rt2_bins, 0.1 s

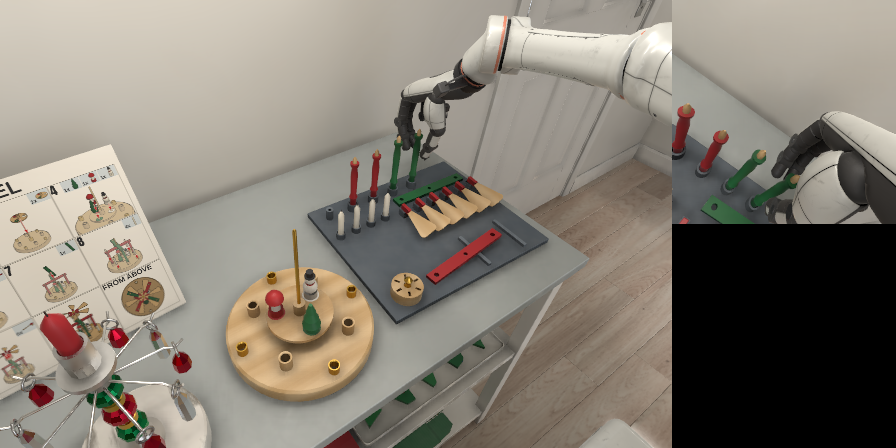R 765 -179 127, 0 0 -100, 100 0 0, 26, tips 21 43 177, 33 90 178, 9 90 178, -14 57 93, -30 55 84. Base. Camera 188 417 644, 61 -40 -68, -55 -84 1

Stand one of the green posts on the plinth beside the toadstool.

0 128 128 128 128 128 128 206 128 128 128 128 128 128 128 128 128 128 128 128 128 128 128 128 128 128
